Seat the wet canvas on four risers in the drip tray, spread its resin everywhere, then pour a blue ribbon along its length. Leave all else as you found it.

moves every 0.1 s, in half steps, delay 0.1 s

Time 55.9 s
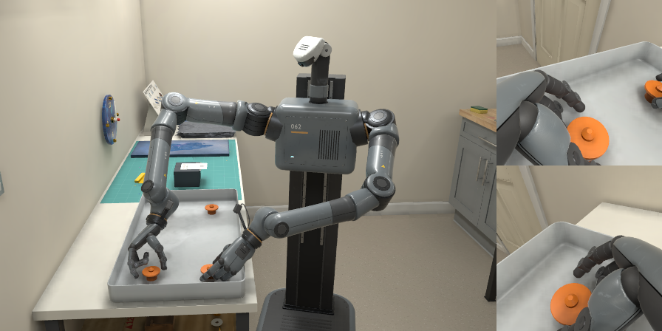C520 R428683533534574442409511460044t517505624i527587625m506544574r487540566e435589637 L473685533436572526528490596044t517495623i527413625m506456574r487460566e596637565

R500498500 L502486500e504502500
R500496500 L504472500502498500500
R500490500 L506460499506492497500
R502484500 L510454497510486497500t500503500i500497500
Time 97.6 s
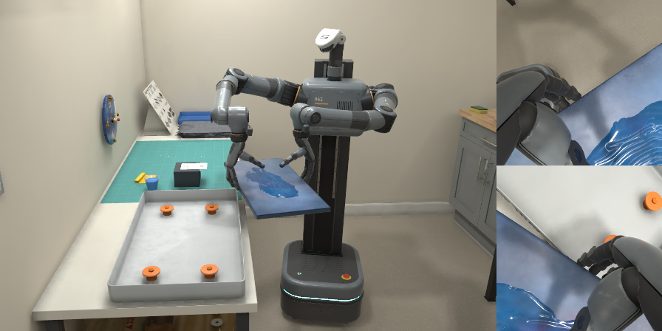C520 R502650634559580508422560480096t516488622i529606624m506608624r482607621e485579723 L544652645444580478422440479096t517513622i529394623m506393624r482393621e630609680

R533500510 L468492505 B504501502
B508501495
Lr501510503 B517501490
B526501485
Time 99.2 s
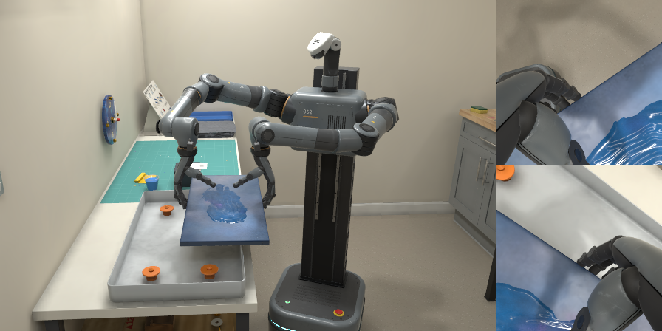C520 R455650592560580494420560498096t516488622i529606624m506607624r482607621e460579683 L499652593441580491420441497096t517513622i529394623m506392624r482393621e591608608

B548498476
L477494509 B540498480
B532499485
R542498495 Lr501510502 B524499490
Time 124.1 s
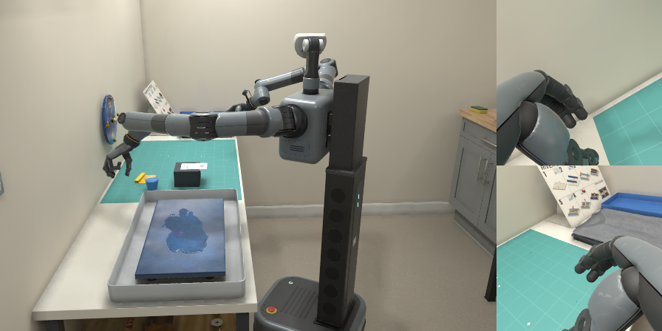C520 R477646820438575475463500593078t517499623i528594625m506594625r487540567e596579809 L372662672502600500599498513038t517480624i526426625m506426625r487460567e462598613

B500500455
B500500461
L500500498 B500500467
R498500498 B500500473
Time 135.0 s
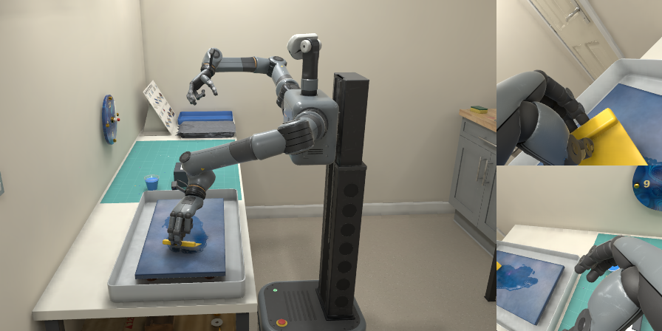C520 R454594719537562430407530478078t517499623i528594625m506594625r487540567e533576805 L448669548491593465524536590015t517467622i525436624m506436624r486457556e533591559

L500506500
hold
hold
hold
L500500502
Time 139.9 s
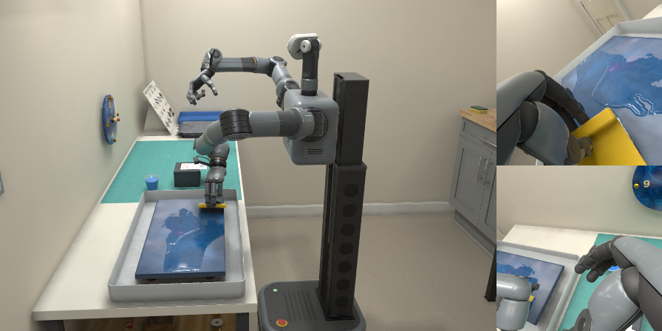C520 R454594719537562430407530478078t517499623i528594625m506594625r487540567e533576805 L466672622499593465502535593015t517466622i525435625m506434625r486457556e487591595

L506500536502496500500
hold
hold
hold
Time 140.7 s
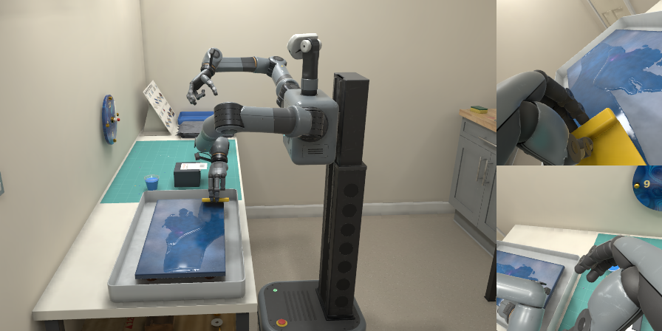C520 R454594719537562430407530477078t517499623i528594625m506594625r487540567e533576805 L468672634501594465497535594015t517466622i525435625m506435625r486457556e483589605

L444502468500520500500
L421502454500528500500
L414502451498530500500t503485495i499511496m500510495
L419500444498526500500
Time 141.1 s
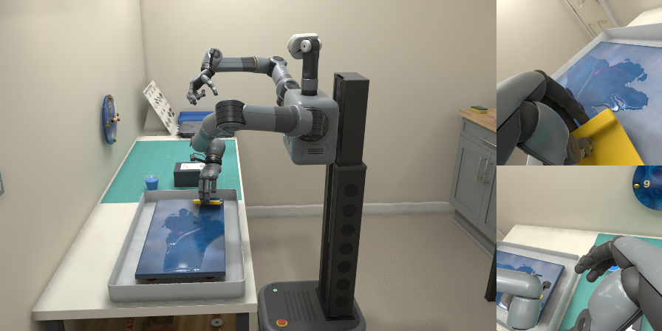C520 R454594719537562430407530477078t517499623i528594625m506594625r487540567e533576805 L458672628496594465509535593015t516466622i525435625m506434625r486457556e485586602

L430502433500522500500
L439502424500522502500
L447502419498522502500
L451502419498522502500
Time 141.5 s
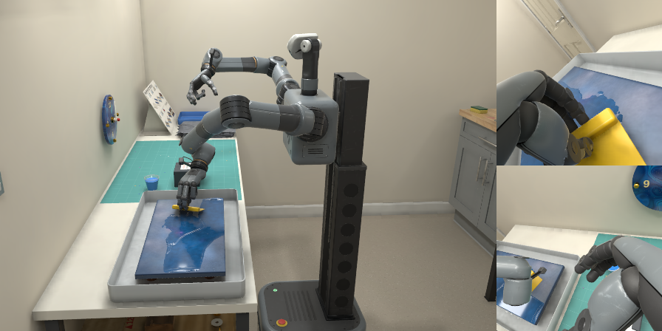C520 R454594719537562430407530477078t517499623i528594625m506594625r487540567e533576805 L442672614490594467526535590015t517466622i525435624m506435625r486457556e490582595

L453502421498524502500
L453502421498524500500
L453502421498524500500
L449502423498518502500
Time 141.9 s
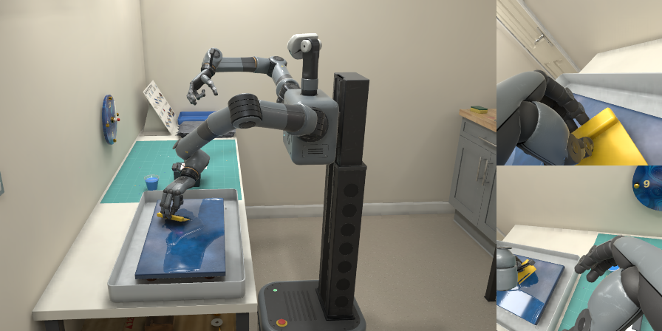C520 R454594719537562430407530477078t517499623i528594625m506594625r487540567e533576805 L433672599485594468539535585015t517466622i525435625m506435625r486457556e497579585

L442502430
L442502434500496502500
L449502437500488500500
L470502429498486500500
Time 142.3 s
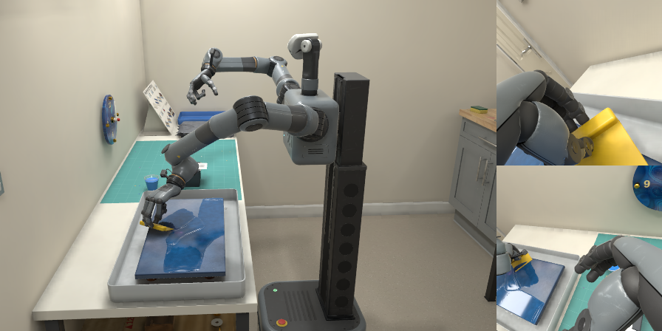C520 R454594719537562430407530477078t517499623i528594625m506594625r487540567e533576805 L420672581482594470547535581015t517466622i525435625m506435624r486457556e500580581

L499502416498488502500
L520502405498488502500
L527502400500488502500
L527502400500486500500
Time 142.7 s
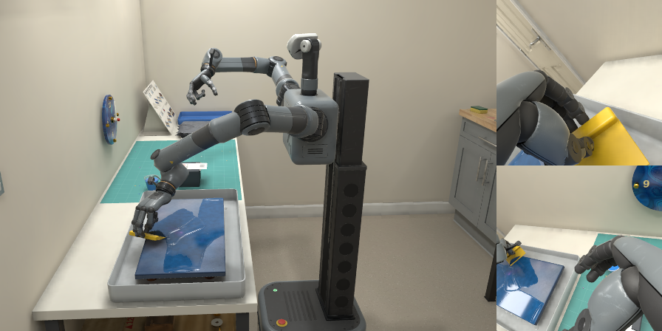C520 R454594719537562430407530477078t517499623i528594625m506594625r487540567e533576805 L418672564485594468538535585015t518466622i525435625m506435624r486457556e503582578

L526502403498486500500
L522502405498484500500
L518502405498484500500
L514504404498482500500
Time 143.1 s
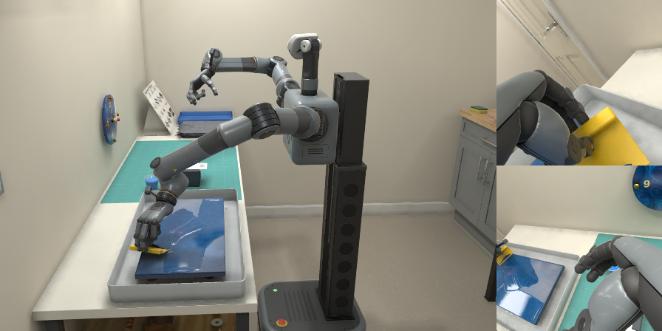C520 R454594719537562430407530477078t517499623i528594625m506594625r487540567e533576805 L424672543489594467529535589015t518466622i525435625m506435624r486457556e509583572

L506502405498478500500
L500504405500476500500
L496504406500476500500
L498502428498482500500
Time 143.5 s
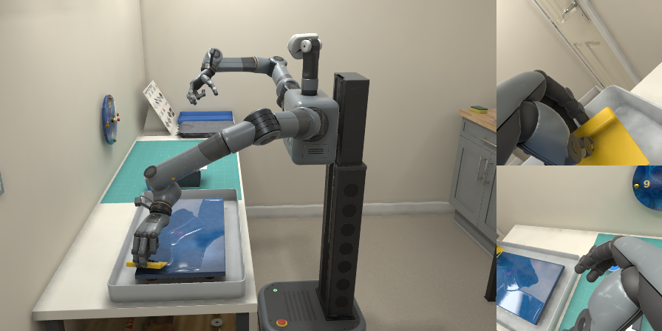C520 R454594719537562430407530477078t517499623i528594625m506594625r487540567e533576805 L427672522494594466515535593015t518466622i525435625m506435624r486457556e508588572

L500502466
L513502494498506500500
L535502504498522500500t500485495m500509497
L551502508498532500500
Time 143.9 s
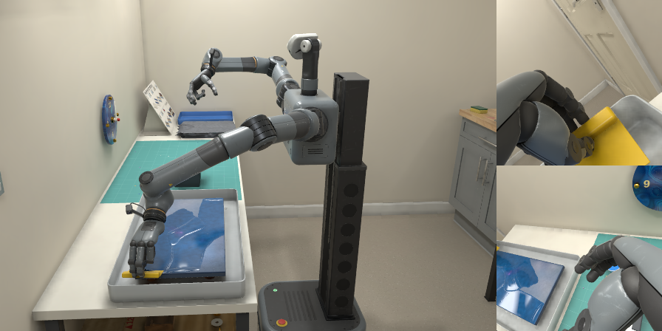C520 R454594719537562430407530477078t517499623i528594625m506594625r487540567e533576805 L428672512497594465509535593015t518466622i525434625m506435624r486457556e507591572

L559500510498534500500
L555502520498528502500
L546502537500520500500
L535502561500506500500
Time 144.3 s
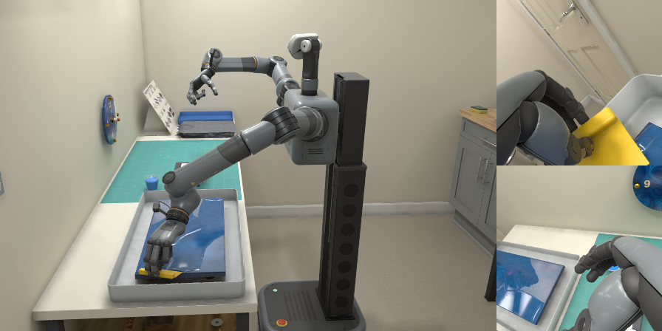C520 R454594719537562430407530477078t517499623i528594625m506594625r487540567e533576805 L439672515488593466529536589015t518466622i525435625m506435625r486457556e523584564

L525502580500490500500
L516502593500480500500
L515502597500476498500
L517502599500476498500
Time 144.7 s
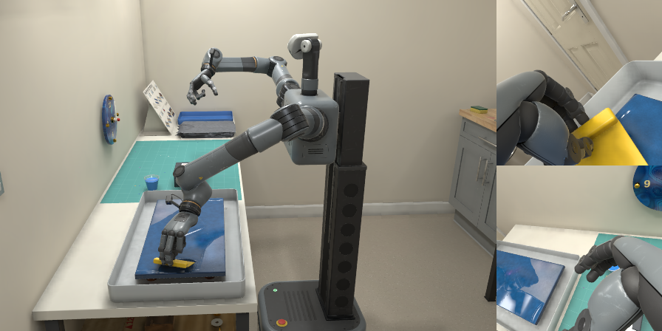C520 R454594719537562430407530477078t517499623i528594625m506594625r487540567e533576805 L445672530489593466525536590015t517466622i525435624m506435625r486457556e527582563

L517502599500476500500
L508502596500476500500
L494502593500476498500
L480502589500474498500
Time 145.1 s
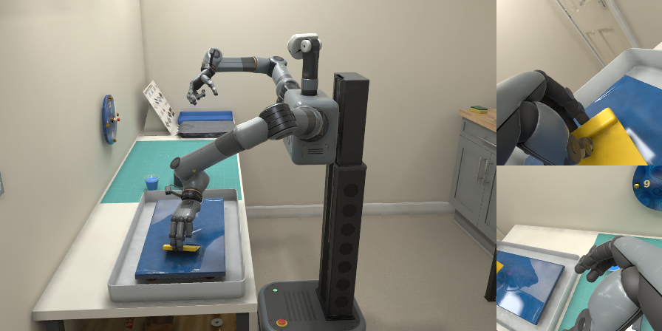C520 R454594719537562430407530477078t517499623i528594625m506594625r487540567e533576805 L448672550496593465509535593015t517466622i525435624m506435625r486457556e519582566

L465502586500474498500
L448502576500478500500
L432502562500486500500
L428500556500488500500
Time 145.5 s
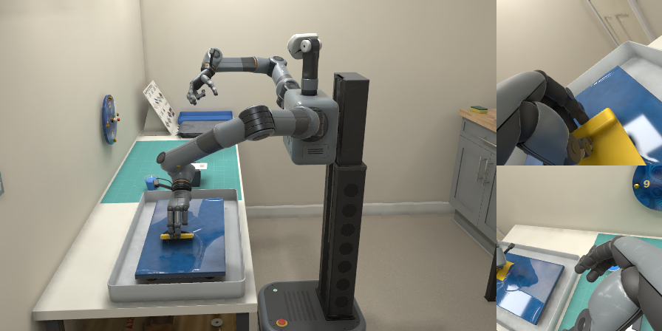C520 R454594719537562430407530478078t517499623i528594625m506594625r487540567e533576805 L441672567503593465492536593015t516466622i525435624m506435625r486457556e503586576

L439500563500486500500
L460502577500488500500
L484500590500490500500
L497500599500494500500
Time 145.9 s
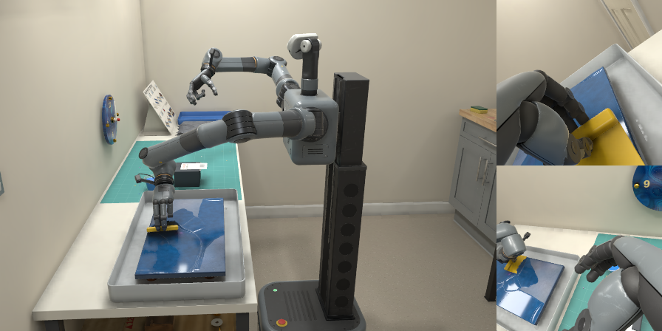C520 R454594719537562430407530478078t517499623i528594625m506594625r487540567e533576805 L428672580506594465483535592015t516466622i525435624m506435625r486457556e491592589

L499500601500500500500
L495500601500508500500
L491500600498514500500
L487500598498518500500
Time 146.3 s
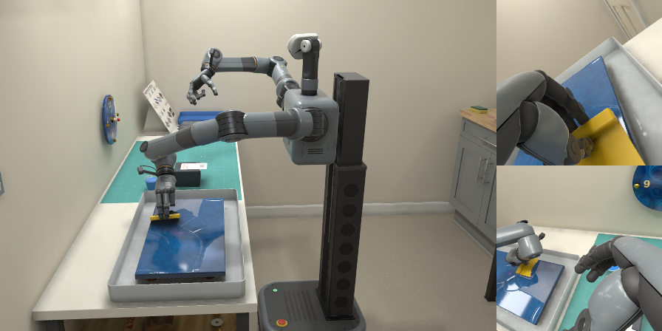C520 R454594719537562430407530477078t517499623i528594625m506594625r487540567e533576805 L427672601506594466482535592015t516466622i525435624m506435625r486457556e485594600

L486500596500520500500
L486500596500520500500
L486500596500520500500
L490500574500514500500t503485495m500510496
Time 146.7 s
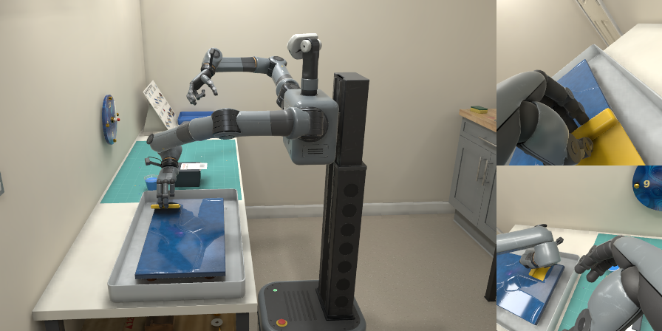C520 R454594719537562430407530477078t517499623i528594625m506594625r487540567e533576805 L423671622501593465495535593015t516466622i525435624m506435625r486457556e480595612

L496502535
L499502506500502500500
hold
hold
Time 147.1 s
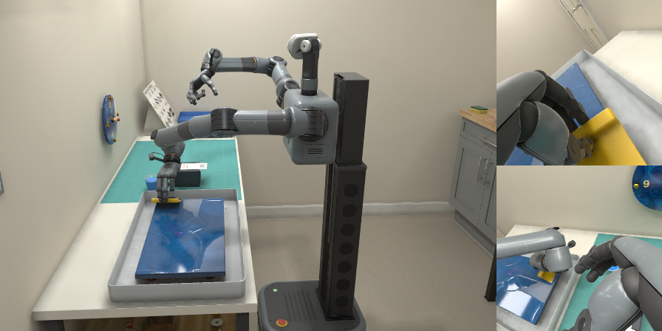C520 R454594719537562430407530477078t517499623i528594625m506594625r487540567e533576805 L422671632499593464501536593015t517466622i525435624m506435625r486457556e479596619

L510500481500504500500
L527502449500512500500
L540502423500516500500
L545502415498518500500
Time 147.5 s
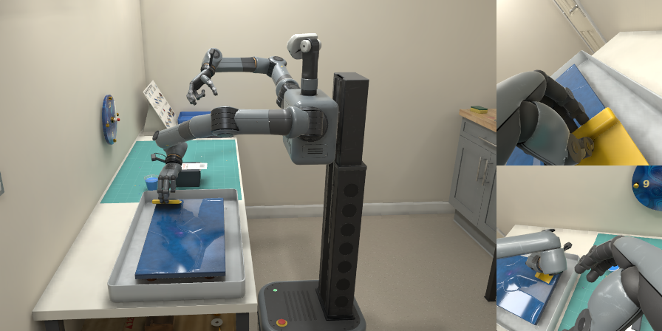C520 R454594720537562430407530477078t517499623i528594625m506594625r487540567e533576805 L424672627498594465506535593015t518466622i525435624m506435625r486457556e481594612

L543502415498518500500
L541502419498518500500
L541502419498514500500
L541502415
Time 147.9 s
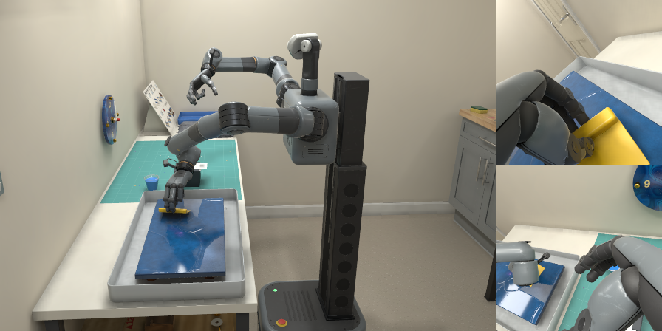C520 R454594719537562430407530477078t517499623i528594625m506594625r487540567e533576805 L433672611493594466517535592015t518466623i525435624m506436625r486457556e489586594

L543502411500498498500
L542502409500490498500
L549502414498484500500
L562502423498480500500
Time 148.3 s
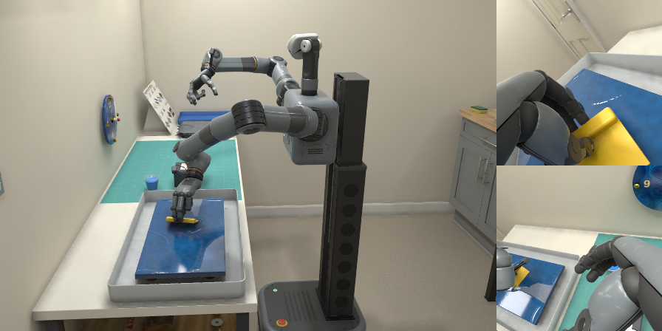C520 R454594719537562430407530477078t517499623i528594625m506594625r487540567e533576805 L443672591493594466518534592015t518466623i525435624m506436625r486457556e500582580

L575502429498478498500
L581502435498476498500
L584502438498474500500
L584502438498472500500
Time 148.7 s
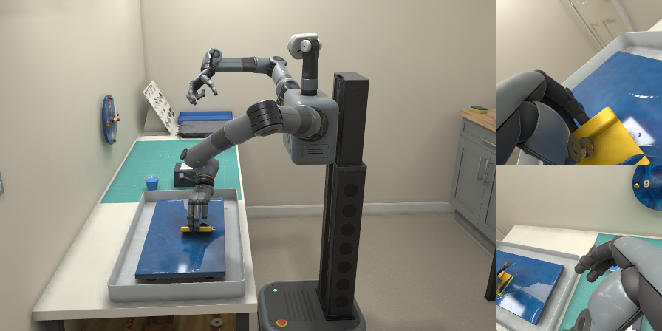C520 R454594719537562430407530477078t517499623i528594625m506594625r487540567e533576805 L457672577497594466506534594015t518466622i525435624m506436625r486457556e512581570

L565502432498474498500
L537502419498478498500t500485495m500509496
L516502408498482498500
L509502402498484498500
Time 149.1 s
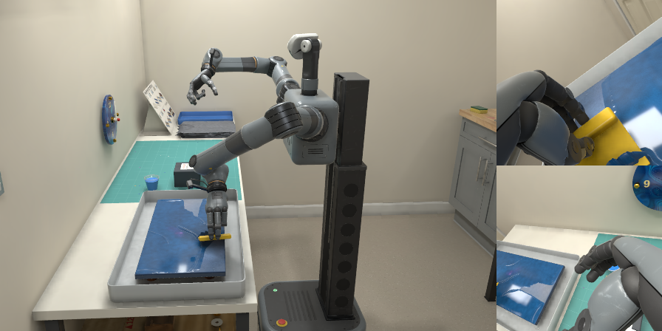C520 R454594719537562430407530477078t517499623i528594625m506594625r487540567e533576805 L473672564503594466488534593015t518466623i525435624m506436625r486457556e525581564

L505502401498488498500
L501502399
L499502398498502500500
L495502396498506500500
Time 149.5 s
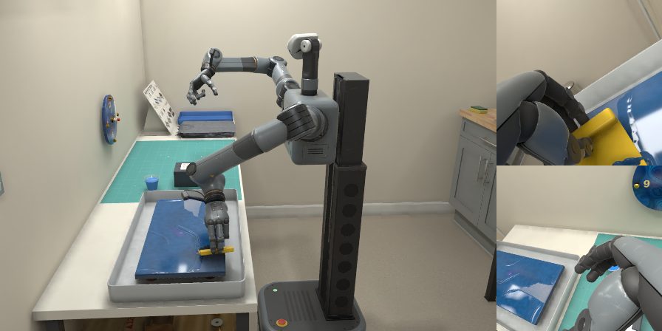C520 R454594719537562430407530477078t517499623i528594625m506594625r487540567e533576805 L475672541508594466479534592015t517466622i525435624m506435625r486457556e533582561

L492502394496508500500
L493502396496508500500
L495500420498506500500
L496502460498504500500
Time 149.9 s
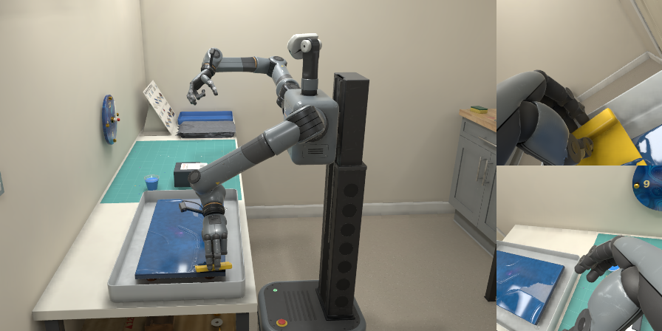C520 R454594719537562430407530477078t517499623i528594625m506594625r487540567e533576805 L475672522506594466483535592015t517466622i525435624m506435625r486457556e539582559

L487502507498510500500
L469500552498522500500
L454500579496530500500
L449500588496532500500
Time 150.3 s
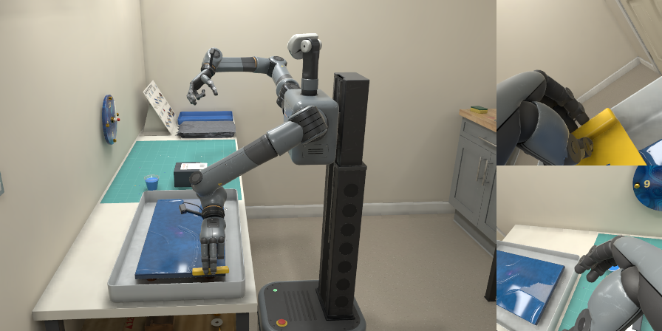C520 R454594719537562430407530477078t517499623i528594625m506594625r487540567e533576805 L473672517503594466490534593015t517466622i525435624m506435625r486457556e540582559

L448500590498534500500
L450502590500534500500
L452502592500528500500
L458500591500516500500
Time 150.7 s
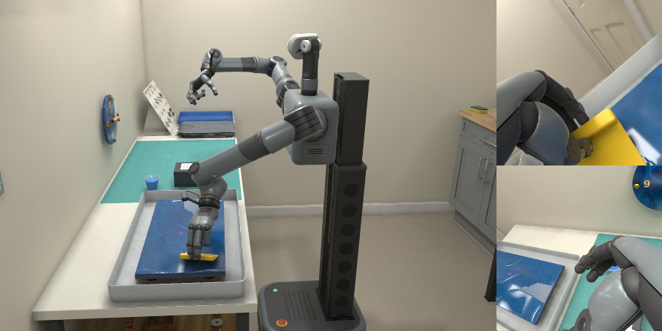C520 R454594719537562430407530477078t517499623i528594625m506594625r487540567e533576805 L462672535495594465512535593015t517466622i525435624m506435625r486457556e537582560

L466500592500502500500
L472502594500488500500
L478502593500478498500
L484502592500476498500
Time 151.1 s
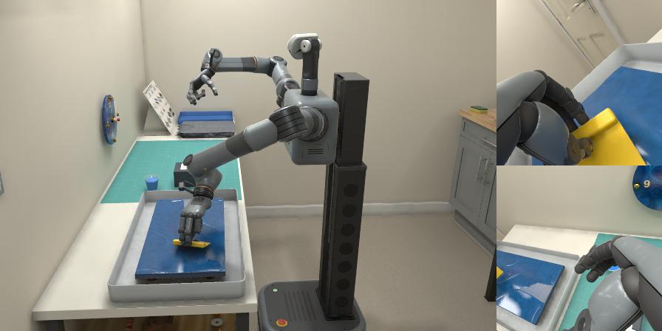C520 R454594719537562430407530477078t517499623i528594625m506594625r487540567e533576805 L453672557492594466518535592015t517466622i525435624m506435625r486457556e525583563

L482502593500484500500
L476502593500500500500
L478502595
L482500595500496500500
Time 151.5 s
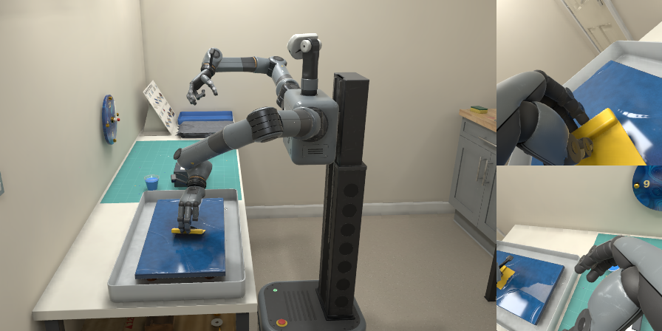C520 R454594719537562430407530478078t517499623i528594625m506594625r487540567e533576805 L449672576496594465509535593015t517466622i525435624m506435625r486457556e510586571

L488502594498486500500
L496502595500480498500
L505502596500482498500t503485495m500510495
L509502598500488500500
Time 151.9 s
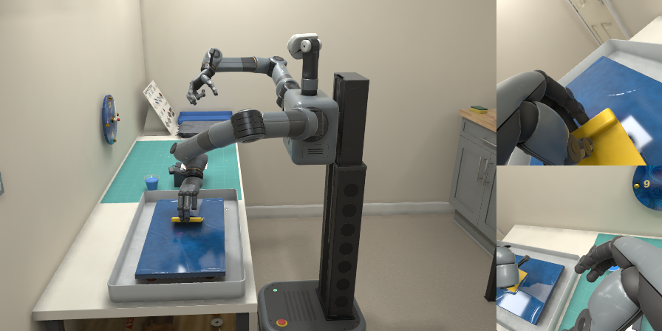C520 R454594719537562430407530478078t517499623i528594625m506594625r487540567e533576805 L447672596499594465501535594015t517466622i525435624m506435625r486457556e497590581

L507502600
L499502601
L493502603500500498500
L489502604
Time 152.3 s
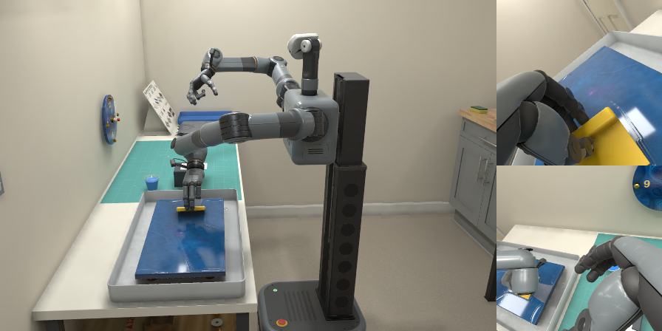C520 R454594719537562430407530477078t517499623i528594625m506594625r487540567e533576805 L447672617501594465496535593015t518466623i525435624m506436624r486457556e487594594

L493502581
L496500541
hold
hold
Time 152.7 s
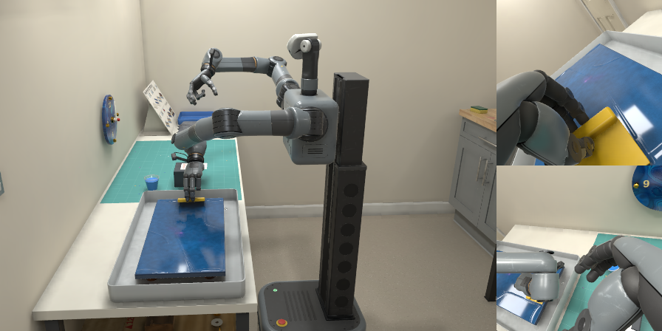C520 R454594720537562430407530477078t517499623i528594625m506594625r487540567e533576805 L446671634501593464496536593015t518466623i525435624m506436624r486457556e482594608

hold
Le499488508
hold
L500498500e500506498
